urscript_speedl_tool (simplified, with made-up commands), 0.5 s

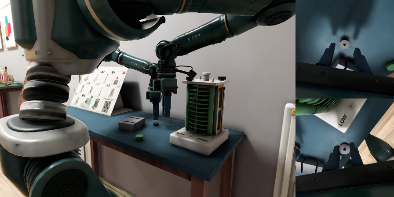R 64 164 634, 0 100 0, 8 0 -100, 24. L 39 234 843, 0 100 -1, -14 -1 -99, 46. Base. Camera 285, 0 18 98, 100 0 0

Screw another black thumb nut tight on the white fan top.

right: speedl(in_tool([0.076, 0.125, -0.170, 0.00, 0.00, -1.31]), a=5)
right: rq_move(254)
left: speedl(in_tool([0.000, 0.000, 0.000, 0.00, 0.00, 0.00]), a=5)
left: rq_move(149)
set_base([0.000, 0.000, 0.000])
